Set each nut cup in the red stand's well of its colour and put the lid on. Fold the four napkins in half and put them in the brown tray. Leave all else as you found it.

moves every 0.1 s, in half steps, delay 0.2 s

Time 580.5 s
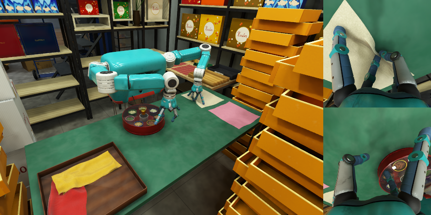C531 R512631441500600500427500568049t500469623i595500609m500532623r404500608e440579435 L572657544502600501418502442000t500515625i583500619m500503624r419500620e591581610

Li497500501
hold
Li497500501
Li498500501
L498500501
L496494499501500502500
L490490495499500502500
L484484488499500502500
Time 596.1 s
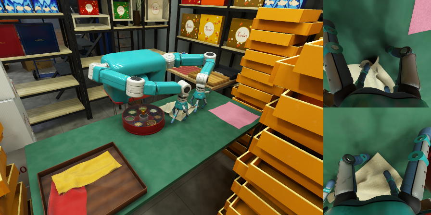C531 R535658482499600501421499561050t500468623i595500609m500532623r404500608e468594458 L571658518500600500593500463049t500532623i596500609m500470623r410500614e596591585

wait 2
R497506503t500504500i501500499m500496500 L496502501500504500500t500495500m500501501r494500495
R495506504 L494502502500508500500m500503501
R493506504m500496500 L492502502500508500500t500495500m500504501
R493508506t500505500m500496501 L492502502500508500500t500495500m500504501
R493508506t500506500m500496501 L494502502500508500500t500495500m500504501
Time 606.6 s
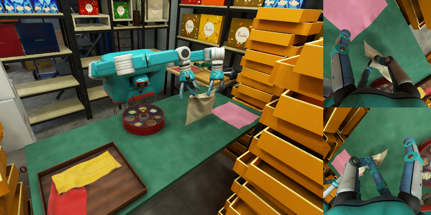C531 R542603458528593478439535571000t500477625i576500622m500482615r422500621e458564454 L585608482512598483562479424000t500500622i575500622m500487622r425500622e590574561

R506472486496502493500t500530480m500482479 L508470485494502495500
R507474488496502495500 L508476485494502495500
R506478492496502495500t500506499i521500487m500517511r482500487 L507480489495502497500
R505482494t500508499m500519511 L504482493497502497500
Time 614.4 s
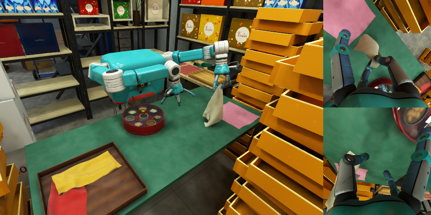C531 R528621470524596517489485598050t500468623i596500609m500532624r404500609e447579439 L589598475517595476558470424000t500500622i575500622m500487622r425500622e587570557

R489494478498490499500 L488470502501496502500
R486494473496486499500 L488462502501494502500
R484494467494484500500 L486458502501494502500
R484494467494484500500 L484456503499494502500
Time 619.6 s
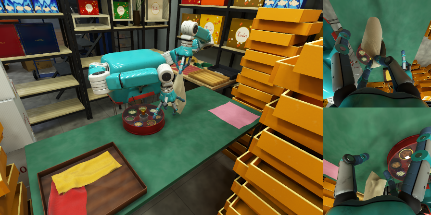C531 R513619439516598512443499582050t500468623i596500609m500532624r404500609e434579433 L531579489491599494596507474000t500500622i575500622m500487622r425500622e574550550

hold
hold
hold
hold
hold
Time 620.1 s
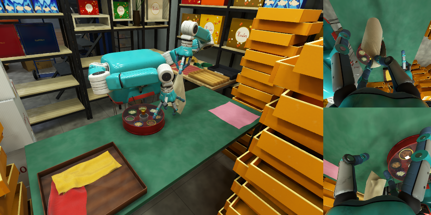C531 R513619439516598512443499582050t500468623i596500609m500532624r404500609e434579433 L531579489491599494596507474000t500500622i575500622m500487622r425500622e574550550

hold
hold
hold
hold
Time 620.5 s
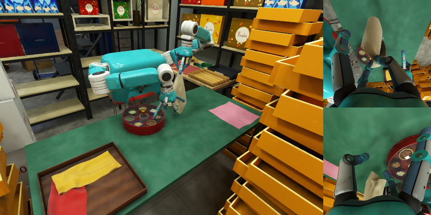C531 R514619439516598512443499582050t500468623i596500609m500532624r404500609e434579433 L531579489491599494596507474000t500500622i575500622m500487622r425500622e574550550

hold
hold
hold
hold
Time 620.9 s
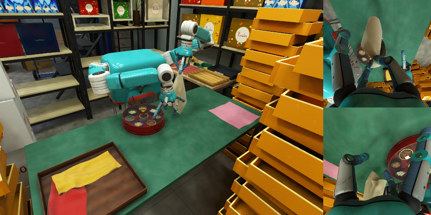C531 R513619439516598512443499582050t500468623i596500609m500532624r404500609e434579433 L531579489491599494596507474000t500500622i575500622m500487622r425500622e574550550

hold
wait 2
R498498492498500501500 L498496499
R495500483496500501500 L494498493
R493502471494502502500 L492500488498500499500
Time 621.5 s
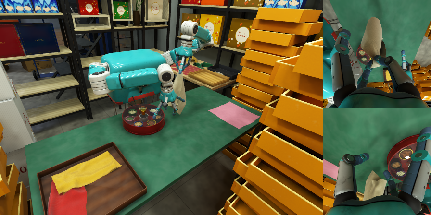C531 R513619439516598512443499582050t500468623i596500609m500532624r404500609e434579433 L531579489491599494596507474000t500500622i575500622m500487622r425500622e574550550

R493504462492504502500 L488500483496500499500
R493504456492506502500 L487500477496500499500
R492504452492506502500 L483502472496502501500
R489506451490504503500 L482502468494502502500
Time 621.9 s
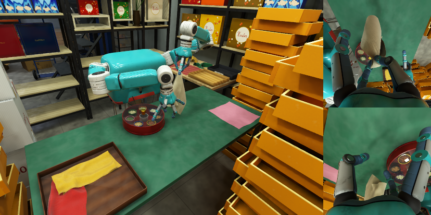C531 R512620433515599508444502583050t500468623i596500609m500532624r404500609e433579433 L530579486492599493596506474000t500500622i575500622m500487622r425500622e573550548

R492506452490504503500 L482502468494502500500
R492506454492506502500 L483502470494500500500
R491506455492506502500 L482502468494500502500
R492504459492504502500 L484502467494502502500
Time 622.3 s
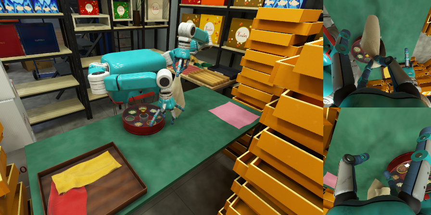C531 R511622422513599501447506585050t500468623i596500609m500532624r404500609e433579432 L526580479491599489596506473000t500500622i575500622m500487622r425500622e569550543

R495502468492502502500 L483502470494502500500
R496500478494502502500 L483502470494500500500
R496498487 L483500472494500500500
R498498494 L484502475494502502500
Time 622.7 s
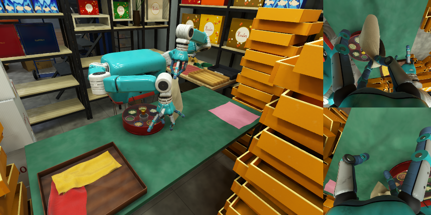C531 R509623413511599496449509586050t500468623i596500609m500532624r404500609e434579433 L523582472490598485596505472000t500500622i575500622m500487622r425500622e566551538

L487500479
L491500484496500501500
L492498488
L493498492
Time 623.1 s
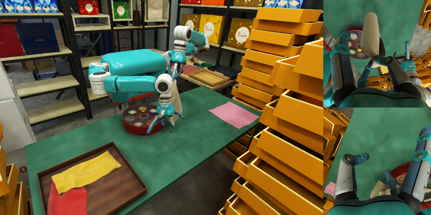C531 R509624411510599495450510586050t500468623i596500609m500532624r404500609e434579433 L520582466489598482595505471000t500500622i575500622m500487622r425500622e563552534

L496500495498500499500
L501506502
L507514508500500500500
L515526514502500499500
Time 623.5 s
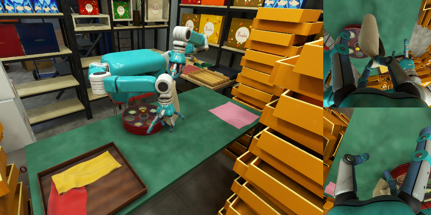C531 R509624411510599495450510586050t500468623i596500609m500532624r404500609e434579433 L519583464490598480596504471000t500500622i575500622m500487622r425500622e562552533

L522536516
L527538521503500497500
L530536524503502497500
L530536524506502498500
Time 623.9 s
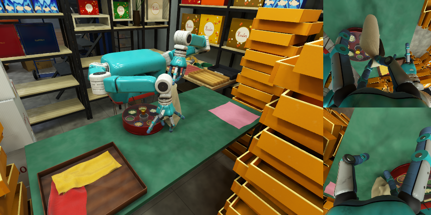C531 R509624411510599495450510586050t500468623i596500609m500532624r404500609e434579433 L522588466490598481596504471000t500500622i575500622m500487622r425500622e566555535

L530536524506502498500
L532536524505502496500
L533536526505502496500
L531536526
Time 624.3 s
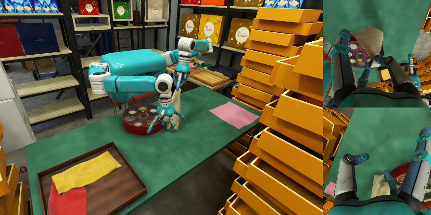C531 R509624411510599495450510586050t500468623i596500609m500532624r404500609e434579433 L528597471492598484595503470000t500500622i575500622m500487622r425500622e572559539

L532536524504502499500
L532534524505502496500
L530534524505502496500
L531536526505502496500
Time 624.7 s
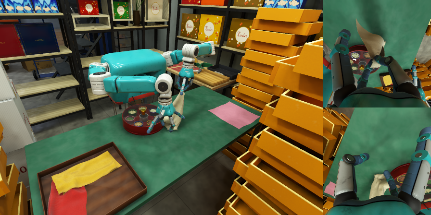C531 R509624411510599495450510586050t500468623i596500609m500532624r404500609e434579433 L536605476493599487595503468000t500500622i575500622m500487622r425500622e578563544

L533538526
L532536524504502499500
L530534524506502498500
L532536524505502496500
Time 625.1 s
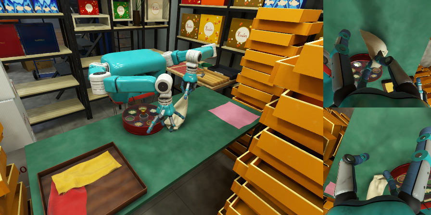C531 R509624411510599495450510586050t500468623i596500609m500532624r404500609e434579433 L543614481495599491595501467000t500500622i575500622m500487622r425500622e582567548

L533536526505502496500
L533536526505502496500
L532534524
L530536524503500497500
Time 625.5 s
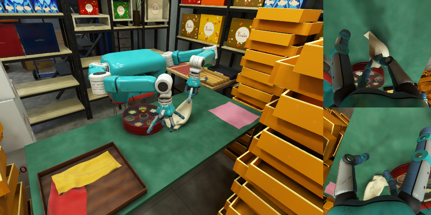C531 R509624411510599495450510586050t500468623i596500609m500532624r404500609e434579433 L550622486497600495594501466000t500500622i575500622m500487622r425500622e586571553

L530534524506500498500
L527530521506502498500
L522522516503502497500
L514516512e502500508
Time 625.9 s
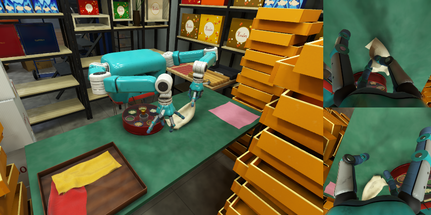C531 R509624411510599495450510586050t500468623i596500609m500532624r404500609e434579433 L557631491499600498594501465000t500500622i575500622m500487622r425500622e589574558

L509508508
L504502505
hold
hold
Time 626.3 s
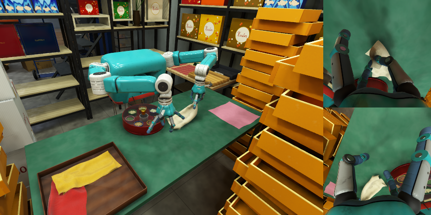C531 R509624411510599495450510586050t500468623i596500609m500532624r404500609e434579433 L561635493500600500593500464000t500500622i575500622m500487622r425500622e590575560

hold
R504500513501498502500t500504500m500496500 L501498502
R509504529501496502500t500508498i499500501m500489497r501500501 L503500503500502500500
R515510550501492504500t500503500i501500500m500497500r499500500 L506504505500504500500
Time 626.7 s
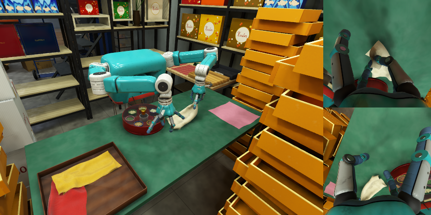C531 R509624411510599495450510586050t500468623i596500609m500532624r404500609e434579433 L561635494500600500594500465000t500500622i575500622m500487622r425500622e590575561

R519514563501490504500t500509497i499500501m500487496r501500501 L506506507500504500500
R524516572501488504500t500499501i500500499m500502501r500500499 L507506508500504500500
R525516576501486504500 L507506508500506500500
R525516576502486506500i503500497r497500497 L507508508500506500500
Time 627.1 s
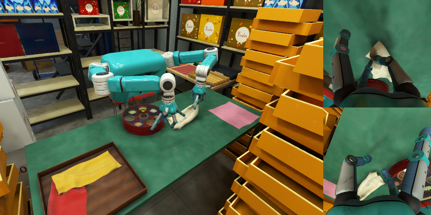C531 R513627422508600496445508583032t500476622i595500610m500522622r405500610e437580434 L563637495500600500593500462000t500500622i575500622m500487622r425500622e591576562

R525516576502488506500i503500497r498500498 L509508508500504500500
R526516578501488504500 L509508508500504500500
R525516576501486504500i503500497m500501500 L509506508500506500500
R525518576502486506500r498500498 L507508508500506500500
